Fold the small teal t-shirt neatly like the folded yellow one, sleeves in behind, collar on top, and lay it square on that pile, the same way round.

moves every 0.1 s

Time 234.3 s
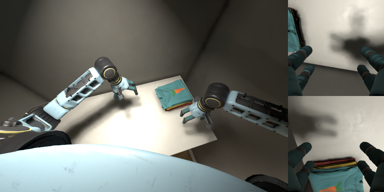C560 R559641299500600501402500481079t519452631i519548631m481548631r481452631e617572251 L475636331525597507407526474079t519548632i519453632m481453632r481548631e405602278

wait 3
R499500499
hold
hold
R500499507t500503500i500497500m500496500r500503500
R500498516501499500500t500510500i500487500m500485500r500513500
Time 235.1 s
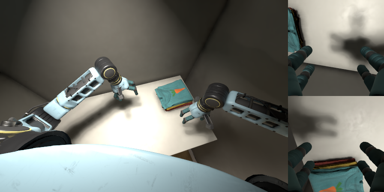C560 R559641299500600500402500481079t519452631i519547631m481547631r481452631e617572251 L475636331525597507407526474079t519548632i519453632m481453632r481548631e405602279

R500497525502499501500t500506500i500496500m500495500r500504500
R500497529503498501500t500505500i500496500m500495500r500504500
R500497532t500502500i500498500m500497500r500502500
R501497534503498500500t500508500i500488499m500487499r500512499
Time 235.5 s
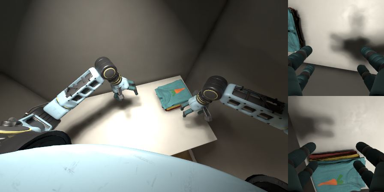C560 R559641308499600502402500480065t519460631i519541631m481539631r481459631e615573255 L475636331525597507407526474079t519548632i519453632m481453632r481548631e405602278

R501497537504498500500t500505500i500496500m500496500r500504500e489499520
R501498539504498501500t500505500i500495500m500495500r500505500
R500499541504498501500t500505500i500496500m500498500r500504500
R500500542504498501500t500506499i500489498m500489498r500511498
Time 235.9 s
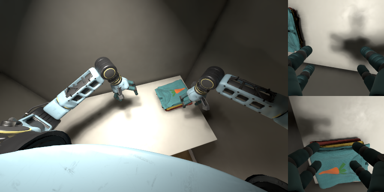C560 R559640322498600506403499477052t519466631i519534631m481532631r481466631e611573262 L475636331525597507407526474079t519548632i519453632m481453632r481548631e405602278

R500501543505498501500t500504500i500496500m500496500r500504500
R500502543505498501500t500505500i500495500m500496500r500505500
R500503543505497500500t500504501i500496501m500497501r500504501
R500504542504497500500t500504500
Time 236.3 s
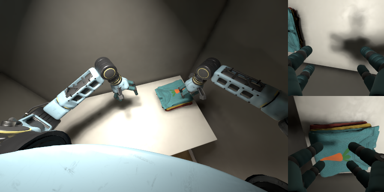C560 R560641336497599510403499475039t519472631i519527631m481526631r481472631e605574269 L475636331525597507407526474079t519548632i519453632m481453632r481548631e405602278

R499506541504498500500t500505500i500495500m500496500r500505500
R499508540504498501500t500505500i500495500m500495500r500505500
R499509538504498501500t500505500r500505500
R499510536t500504499i500493498m500494499r500507498
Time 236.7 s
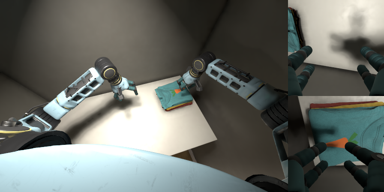C560 R559644350496599513404499472028t519478631i519522631m481521631r481478631e597575276 L475637331525597507407526474079t519548632i519453632m481453632r481548631e405602278

R498510533503498500500t500510497i500483495m500484495r500517495
R498510531t500503499i500495499m500495499r500505499
R499510528503498500500t500499501i500503501m500503501r500497501
R499509524
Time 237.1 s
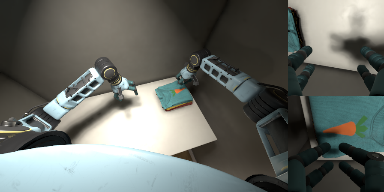C560 R559647361495599515405499470015t519483630i519514629m481514629r481486629e587576282 L475637331525597507407526474079t519548632i519453632m481453632r481548631e405602278

R500506516
hold
hold
hold
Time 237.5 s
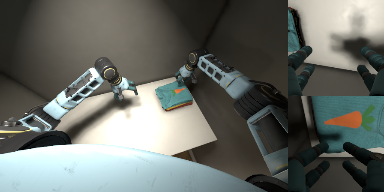C560 R559649366495599516405500469023t519480631i519519631m481520631r481481631e582577285 L475637331525597507407526474079t519548632i519453632m481452632r481548631e405602278

R500499498
hold
R500502497
R500506495
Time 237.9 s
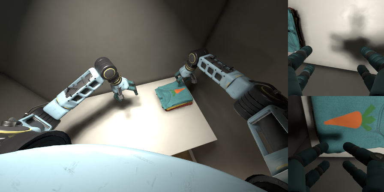C560 R559649366495599516405500470023t519480631i519519631m481520631r481481631e582577285 L475637331525597507407526474079t519548632i519453632m481453632r481548631e405602278

R501510493
R501512492
R501511492
R500509494
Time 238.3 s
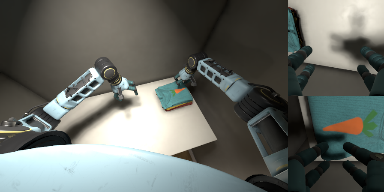C560 R559653364495599516405500470023t519480631i519519631m481520631r481481631e582578283 L475636331525597507407526474079t519548632i519453632m481453632r481548631e405602278

R500506497
R500505499
R499506499
R499507498
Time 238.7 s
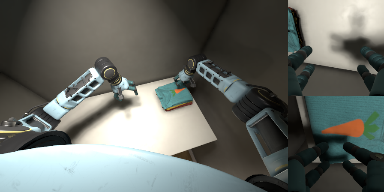C560 R559655363495599516405500470023t519480631i519519631m481520631r481481631e582579283 L475637331525597507407526474079t519548632i519453632m481453632r481548631e405602278

R500508498
R501508498
R501508498
R500508499
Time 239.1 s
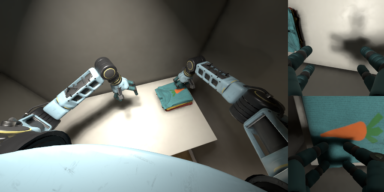C560 R559658363495599516405500470023t519480631i519519631m481520631r481481631e580581283 L475636331525597507407526474079t519548632i519453632m481453632r481548631e405602278

R500508499
R500508499
R500508498
R500507498
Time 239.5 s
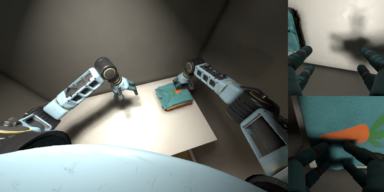C560 R559661363495599516405500470023t519480631i519519631m481520631r481481631e578582284 L475637331525597507407526474079t519548632i519453632m481453632r481548631e405602278

R500506498
R500505498
R500504498
hold
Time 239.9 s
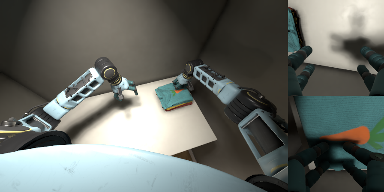C560 R559663363495599516405500470023t519480631i519519631m481520631r481481631e577582284 L475637331525597507407526474079t519548632i519453632m481453632r481548631e405602278

hold
hold
hold
Rt500499500i500501500
Ri500502501
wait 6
R500501499
R500502499
R500503499
